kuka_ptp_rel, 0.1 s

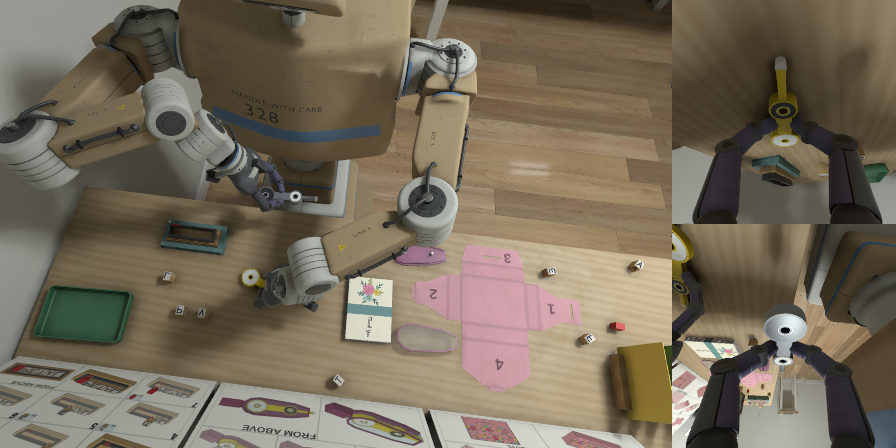R joints 100 18 -76 139 -71 3 31, 228 -20 931, -3 47 -88, -100 -7 0, 12, tips 0 -15 145, 0 14 146. L joints 94 0 -102 68 -60 22 -39, 402 -33 817, -16 -40 -90, 93 -38 0, 12, tips 0 15 145, 0 -14 145. Torso joints 420. Base. Camera 594 113 1693, -38 -1 -92, -11 99 4

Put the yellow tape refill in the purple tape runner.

R: GRIP(0.3)
L: PTP_REL {A1 1.18, A2 0.20, A3 0.75, A4 0.69, A5 -0.86, A6 0.53, A7 0.65}
L: GRIP(0.5)
